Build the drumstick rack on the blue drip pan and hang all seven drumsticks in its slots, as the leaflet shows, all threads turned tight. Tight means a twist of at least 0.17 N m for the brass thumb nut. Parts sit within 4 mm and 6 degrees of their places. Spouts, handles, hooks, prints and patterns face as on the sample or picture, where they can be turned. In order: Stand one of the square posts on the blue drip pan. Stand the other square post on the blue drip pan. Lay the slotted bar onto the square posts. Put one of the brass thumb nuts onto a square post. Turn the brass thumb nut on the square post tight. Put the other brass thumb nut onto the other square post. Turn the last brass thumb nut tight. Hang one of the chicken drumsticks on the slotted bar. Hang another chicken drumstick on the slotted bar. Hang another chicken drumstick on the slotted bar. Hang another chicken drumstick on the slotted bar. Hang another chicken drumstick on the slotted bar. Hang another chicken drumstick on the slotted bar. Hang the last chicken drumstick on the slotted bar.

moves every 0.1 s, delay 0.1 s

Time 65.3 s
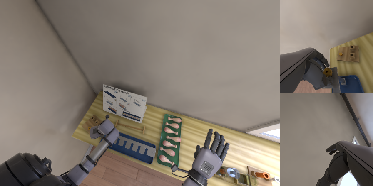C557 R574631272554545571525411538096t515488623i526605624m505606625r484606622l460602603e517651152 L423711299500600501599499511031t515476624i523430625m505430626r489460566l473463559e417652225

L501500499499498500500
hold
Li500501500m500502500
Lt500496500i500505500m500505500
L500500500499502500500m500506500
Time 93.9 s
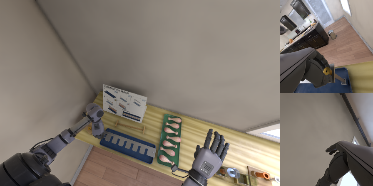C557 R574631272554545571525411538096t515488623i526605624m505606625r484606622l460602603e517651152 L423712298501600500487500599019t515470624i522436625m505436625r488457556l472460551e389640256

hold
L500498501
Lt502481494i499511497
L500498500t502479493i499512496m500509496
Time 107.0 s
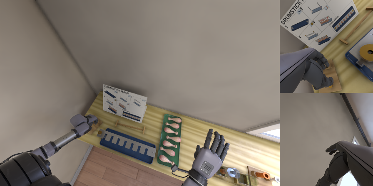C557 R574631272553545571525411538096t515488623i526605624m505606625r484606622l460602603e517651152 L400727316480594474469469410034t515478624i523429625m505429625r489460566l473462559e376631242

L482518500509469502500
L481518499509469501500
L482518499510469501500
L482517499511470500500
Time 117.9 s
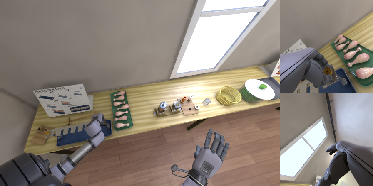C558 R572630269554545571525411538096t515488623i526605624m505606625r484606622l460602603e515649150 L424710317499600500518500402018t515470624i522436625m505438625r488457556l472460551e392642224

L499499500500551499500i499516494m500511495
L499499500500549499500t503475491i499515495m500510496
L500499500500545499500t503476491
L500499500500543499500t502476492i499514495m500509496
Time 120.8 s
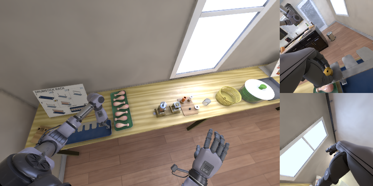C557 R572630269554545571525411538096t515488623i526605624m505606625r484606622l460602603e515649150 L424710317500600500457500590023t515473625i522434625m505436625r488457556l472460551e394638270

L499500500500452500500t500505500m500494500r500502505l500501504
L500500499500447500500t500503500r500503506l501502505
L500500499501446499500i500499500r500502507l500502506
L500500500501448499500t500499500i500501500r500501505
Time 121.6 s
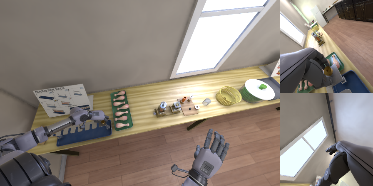C557 R572630269554545571525411538096t515488623i526605624m505606625r484606622l460602603e515649150 L424710317498600499406498467032t515477625i523430625m505430626r489460565l473462559e365617257

L501500500502461500500
L502500500502460500500
L501500499501459500500
L500500500501454500500
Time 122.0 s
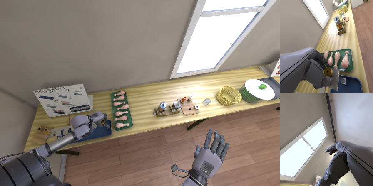C557 R572630269554545571525411538096t515488623i526605624m505606625r484606622l460602603e515649150 L424710317500600499441499419032t515477625i523430625m505430626r489460566l473462559e369624240

L500501500501450501500
L501501500501447501500
L500500500501446501500
L500500500501447501500
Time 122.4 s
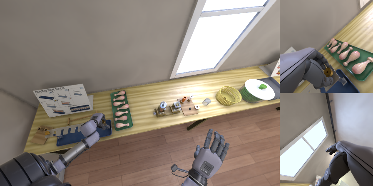C557 R572630269554545571525411538096t515488623i526605624m505606625r484606622l460602603e515649150 L424710317501600499522499402032t515477625i523430625m505430626r489460566l473462559e390640225

L500500500500445501500
L501500500500446501500
L501500500500446502500
L500500500499447502500
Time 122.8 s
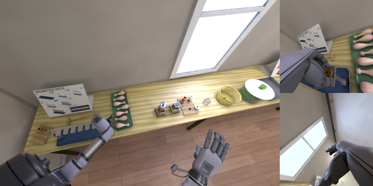C557 R572630269554545571525411538096t515488623i526605624m505606625r484606622l460602603e514649150 L424710318501600500580499440032t515477625i523430625m505430626r489460566l473462559e406649228

L501500500499447501500
L501499500499455501500
L500499499499466501500
L499500499499480501500
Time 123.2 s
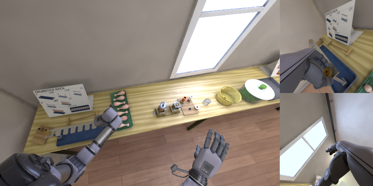C557 R572630269554545571525411538096t515488623i526605624m505606625r484606622l460602603e515649150 L424710318500600501600500507032t515477625i523430625m505430626r489460566l473462559e419653242

L500500500
hold
hold
Lt500497500i500502500m500502500
L500500499t500494500i500505500m500506500
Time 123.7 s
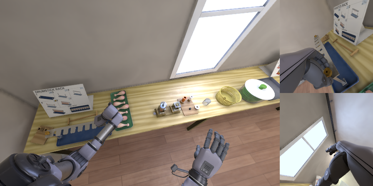C557 R572630269554545571525411538096t515488623i526605624m505606625r484606622l460602603e515649150 L424710318500600500598500518031t515476625i523430625m505430626r489460566l473462559e420653247

L500500498500502500500t500494500
Lt500494500i500505500m500506500
L500500499500503500500t500498499i500501500m500501499
L500500500500508500500t501485495i499507498m500506497r500500498l500500499
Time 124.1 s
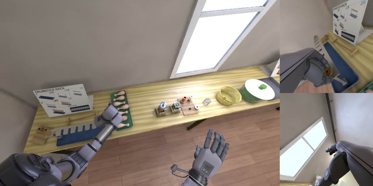C557 R572630269554545571525411538096t515488623i526605624m505606625r484606622l460602603e515649150 L424710317500600500599500516022t515472625i522435626m505435626r489460566l473462559e420653246

L500501500500513500500t503472489i499513495m500512494r500500497l500500497
L499500500500524500500t504465485i499517494m500516493
L499500500500535499500m500517493r500500497
L499500499500544499500t503466485i499517494m500517492r500500497l500500498
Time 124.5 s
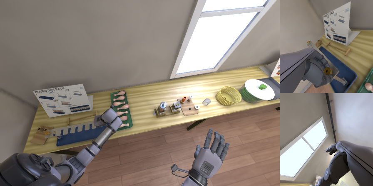C557 R572630269554545571525411538096t515488623i526605624m505606625r484606622l460602603e515650150 L424710317500600500599500488019t515469624i522436625m505436625r489460563l473462557e419653241

L499500499500550500500l500500498
L499500499501553500500r500500497l500500498
L499500500501552499500t503467485m500516493l500499498
L499500500500552499500t503468486i499516494r500499497l500499498
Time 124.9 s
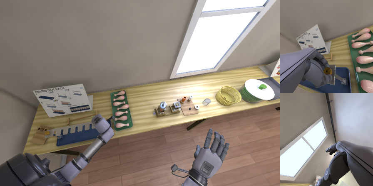C557 R572630269554545571525411538096t515488623i526605624m505606625r484606622l460602603e515649150 L424710317500600499565500424018t515469624i522436625m505436625r489460560l473462554e406649227

L499500499500553499500
L500500499501552499500t503470487m500515493r500499498l500499498
L499500499501552499500i499515495r500499498
L499500500500550499500
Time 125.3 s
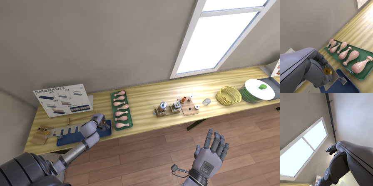C557 R572630269554545571525411538096t515488623i526605624m505606625r484606622l460602603e515649150 L424710317499600500490500400018t515469624i522436625m505436625r488459557l472461552e385637225

L499500500499547499500
L500499500500544499500
L499500500500541499500
L499500500499539500500
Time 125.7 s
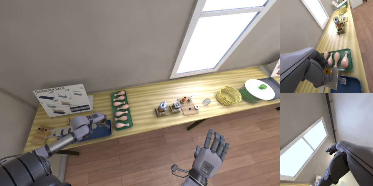C557 R572630269554545571525411538096t515488623i526605624m505606625r484606622l460602603e515649150 L424710317500600500429500430018t515469624i522436625m505436625r488458556l472461551e369624239

L499500500499540500500
L500500500499540500500
L500499500499543500500
L501499500498548499500
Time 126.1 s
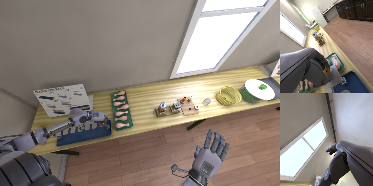C557 R572630269554545571525411538096t515488623i526605624m505606625r484606622l460602603e515649150 L424710317499600501402499482018t515469624i522436625m505436625r488458556l472461551e365616256

L501499500498552499500
L501499500499553499500
L500499500499553500500
L500499500499554500500
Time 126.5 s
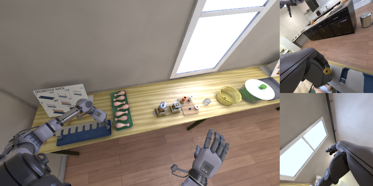C557 R572630269554545571525411538096t515488623i526605624m505606625r484606622l460602603e515649150 L424710317500600501417500556018t515469624i522436625m505436625r488458556l472461551e376625265

L501499500499550501500
L501499500499540501500
L501499500499528501500
L500498500499514501500
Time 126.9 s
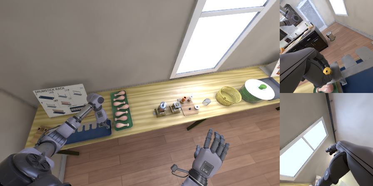C557 R572630269554545571525411538096t515488623i526605624m505606625r484606622l460602603e514649150 L424710317501600500469500595018t515469624i522436625m505436625r488458556l472461551e394638269

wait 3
Lt503471488m500515494r500499500l500499499
hold
L500498501
L499498501
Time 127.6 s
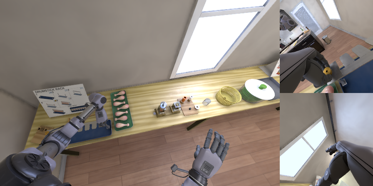C557 R572630269554545571525411538096t515488623i526605624m505606625r484606622l460602603e515649150 L424710317500600500476500597018t515469624i522436625m505436625r488457556l472460551e398640270

Lt503472489i499515495
hold
Lt503473489
Lt502478492i499512496m500512495
Lt501491498i500504499m500505499
L500499500500498500500t500501500i500499500m500499500
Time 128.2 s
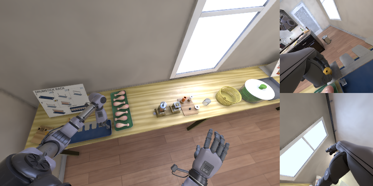C557 R572630269554545571525411538096t515488623i526605624m505606625r484606622l460602603e515649150 L424710317500600499476501597019t515469624i522436625m505436625r488457556l472460551e397640270

L500499500500495500500
L500499500500491500500i500499500
L500500500500480500500t500500499i500499500m500499500
L499500500500468500500t500501500i500498500m500498500
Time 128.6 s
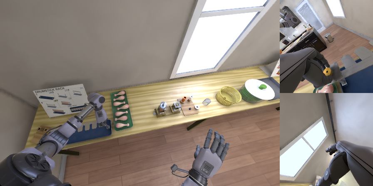C557 R572630269554545571525411538096t515488623i526605624m505606625r484606622l460602603e515649150 L424710317500600500464500593023t514472624i522434625m505434625r488457556l472460551e395639270

L499500500500457500500t501505500i500495500m500495500r500501502l500501502
L500500500500450500500t501505500m500497500r500502506l500501504
L500500499500447500500i500497500r500503507l500501504
L500500499501445499500t500501500i500501500r500502506l500501505
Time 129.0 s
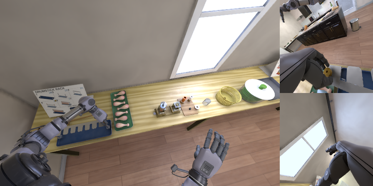C557 R572630269554545571525411538096t515488623i526605624m505606625r484606622l460602603e515649150 L424710317499600499415499552032t515476624i523429625m505430626r488459560l472461553e380629267

L500500500501447499500r500501504l500501504
L499500500501449500500i500501500r500500503l500501504
L500500500501453500500l500501503
L501500499501458499500
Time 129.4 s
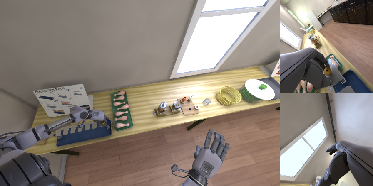C557 R572630269554545571525411538096t515488623i526605624m505606625r484606622l460602603e515649150 L423710317498600499403498478032t515477624i523430625m505430626r489460565l473462558e366616259

L501500500501460499500
L501500500501461500500
L501500499501460500500
L501500499502458500500
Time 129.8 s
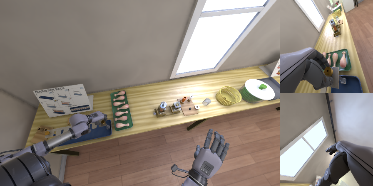C557 R572630269554545571525411538096t515488623i526605624m505606625r484606622l460602603e515649150 L424710317500600498432499426032t515477624i523430625m505430626r489460566l473462560e367621243

L500501500502453501500
L500501501501449501500
L501500501501445501500
L500500500501445501500
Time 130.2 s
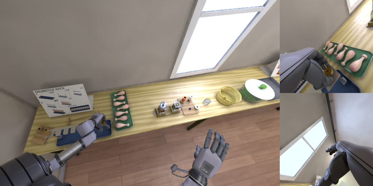C557 R572630269554545571525411538096t515488623i526605624m505606625r484606622l460602603e515649150 L424710317501600499497499400032t515477624i523430625m505430626r489460566l473462560e380634228

L500500500500445501500
L500500500500446501500
L501500500500446501500
L501500500499446501500
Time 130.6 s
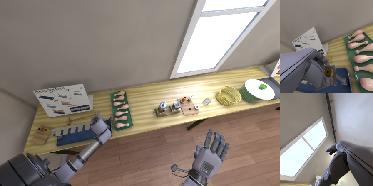C557 R572630269554545571525411538096t515488623i526605624m505606625r484606622l460602603e515649150 L424710317501600500571499430032t515477624i523430625m505430626r489460566l473462560e402647226

L501499500499446502500
L501499500499449502500
L500500500499458501500
L499499500499470501500
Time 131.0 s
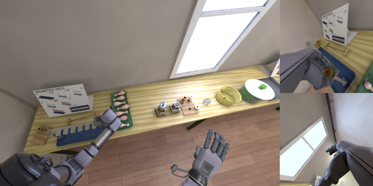C557 R572630269554545571525411538096t515488623i526605624m505606625r484606622l460602603e515649150 L424710317501600501600499499032t515477624i523430625m505430626r489460566l473462560e417653239

L500499499499485501500
hold
hold
hold
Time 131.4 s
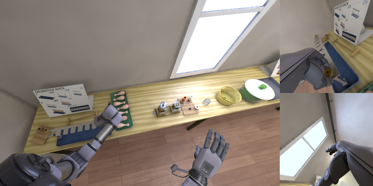C557 R572630269554545571525411538096t515488623i526605624m505606625r484606622l460602603e515649150 L424710317500600500598500519032t515477624i523430625m505430626r489460566l473462560e420653246

hold
hold
L500501500
L500502500
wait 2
